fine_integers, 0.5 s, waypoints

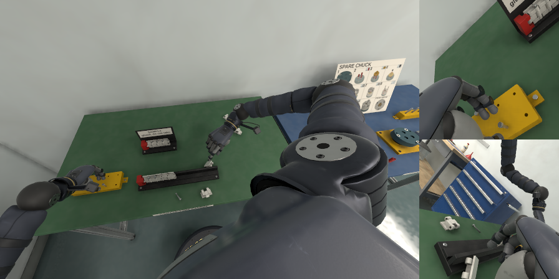R 362 -277 67, -3 49 -87, -19 85 49, 35, tips 15 13 125, 15 81 126, 6 44 74, -9 40 66, -21 39 60. L 549 152 66, 4 3 -100, -87 49 -2, 26, tips 15 -26 125, 24 -67 125, 6 -67 125, -10 -41 66, -21 -39 59. Base. Head -39 54. Camera 108 -46 650, 46 -37 -81, -63 -78 0
36153,-27726,6748,-3079,30050,7933,3463,1480,1269,12470,1503,8101,12568,603,4363,7437,-946,4004,6609,-2108,3940,5958,54906,15165,6598,-15592,26729,95,2625,1481,-2591,12464,2373,-6715,12545,643,-6716,12494,-969,-4052,6593,-2119,-3904,5933,0,0,0,-6779,9359

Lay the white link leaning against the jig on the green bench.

36021,-27023,4946,-5541,27042,8831,3474,1492,1260,12471,1505,8121,12569,574,4405,7455,-949,4004,6619,-2090,3942,5965,54903,15180,6592,-15592,26728,97,2634,1542,-2588,12381,2374,-6709,12546,645,-6717,12498,-972,-4057,6608,-2140,-3938,5883,1,-2,0,-6754,9355
